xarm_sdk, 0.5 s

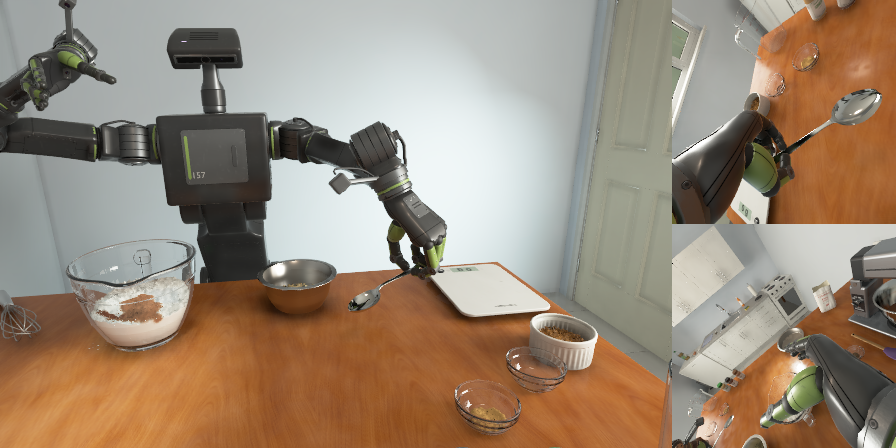R 426 -175 424, 58 71 -40, 73 -67 -13, 96, tips 15 -12 123, 21 106 124, 4 106 125, -13 107 122, -28 104 102. L 625 379 101, -23 2 -97, -76 -63 17, 0, tips 17 -34 107, 19 -54 108, 6 -43 71, -11 -38 107, -21 -40 57. Camera 1262 172 383, -95 12 -28, 13 99 -2
right.set_servo_cartesian([425.9, -174.7, 423.7, -162.2, -65.0, 31.1])
right.set_gripper_position(850)
right.move_thumb(14.9, -12.0, 123.1)
right.move_index(21.1, 105.6, 124.2)
right.move_middle(3.9, 106.3, 125.3)
right.move_ring(-12.6, 106.7, 121.6)
right.move_little(-28.1, 104.4, 102.2)
left.set_servo_cartesian([625.5, 378.7, 100.8, 169.9, 9.1, -52.1])
left.set_gripper_position(0)
left.move_thumb(17.3, -34.1, 106.9)
left.move_index(18.9, -54.2, 107.6)
left.move_middle(6.2, -43.3, 71.2)
left.move_ring(-10.7, -38.1, 106.6)
left.move_little(-21.0, -39.9, 57.2)

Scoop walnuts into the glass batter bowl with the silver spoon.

right.set_servo_cartesian([426.0, -174.8, 423.6, -162.2, -65.0, 31.1])
left.set_servo_cartesian([610.8, 410.1, 101.1, 169.8, 8.6, -73.3])
left.move_thumb(17.5, -37.9, 104.7)
left.move_index(19.5, -50.7, 105.6)
left.move_middle(6.2, -43.4, 71.7)
left.move_ring(-10.2, -40.2, 108.5)
left.move_little(-20.9, -39.9, 57.1)
